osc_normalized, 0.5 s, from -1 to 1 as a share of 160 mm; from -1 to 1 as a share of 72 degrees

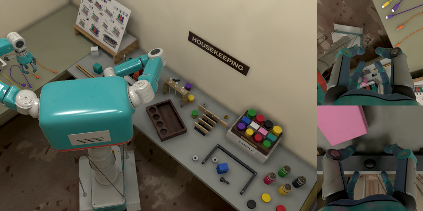R 299 -120 20, 0 0 -100, -100 9 0, 80, tips 0 -47 123, 47 0 123, 0 47 123, -47 0 123. L 369 321 270, -1 -1 -100, 60 80 -1, 35, tips 0 24 123, 24 0 123, 0 -24 123, -24 0 123. Base. Camera -813 -174 1545, 55 -12 -83, -16 -99 4

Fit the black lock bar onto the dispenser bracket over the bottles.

[0.002, 0.001, -0.008, 0.000, 0.000, 0.000, 0.02, 0.000, 0.049, 0.000, -0.046, 0.000, 0.000, 0.000, -0.046, 0.000, 0.044, 0.000, 0.000, 0.000, 0.000, 0.000, 0.000, 0.000, 0.000, 0.45, 0.000, 0.000, 0.000, 0.000, 0.000, 0.000, 0.000, 0.000, 0.000, 0.000, 0.000, 0.000, 0.000, 0.000, 0.000]
